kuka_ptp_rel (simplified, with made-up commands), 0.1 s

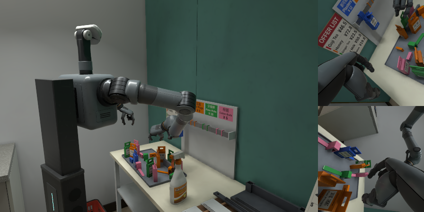R joints 59 61 -95 97 -16 26 21, 507 -35 183, 48 43 -77, -55 83 12, 27, tips 17 16 124, 26 75 125, 6 44 75, -13 40 67. L joints 10 67 -24 119 59 -51 -9, 542 278 231, 13 12 -98, -70 71 -1, 28, tips 17 -16 124, 26 -76 125, 6 -44 75, -13 -40 66. Torso joints 765. Base. Camera -526 -975 667, 74 65 -18, 66 -75 -2

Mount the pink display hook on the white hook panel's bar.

R: PTP_REL {A1 -1.33, A2 -0.49, A3 -0.47, A4 0.35, A5 -1.41, A6 1.83, A7 -2.54}
R: GRIP(27.9)
